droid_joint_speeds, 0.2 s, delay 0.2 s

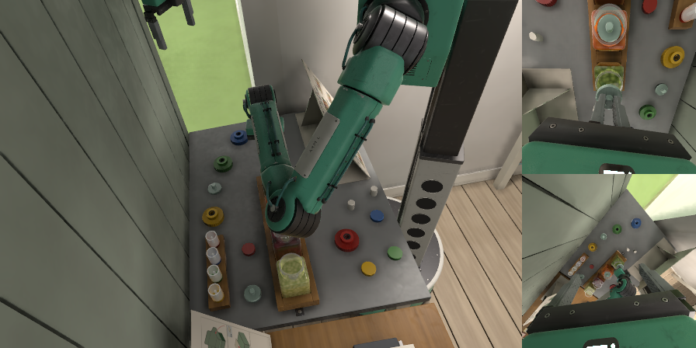R joints 120 -13 -110 57 129 -86 75, 593 188 613, 0 0 -100, -20 -98 0, 110. L joints 27 42 -57 124 45 -99 -11, 394 185 212, 0 0 -100, 97 26 0, 14. Torso joints 890. Base. Camera 63 952 1062, 29 -59 -75, -95 -30 -13

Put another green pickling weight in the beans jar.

[0.01, -0.01, 0.00, 0.00, 0.00, 0.00, 0.01, 0.00, -0.02, 0.01, -0.01, 0.00, -0.02, 0.03, 0.00, 0.93, 0.000, 0.000, 0.000, 0.00]
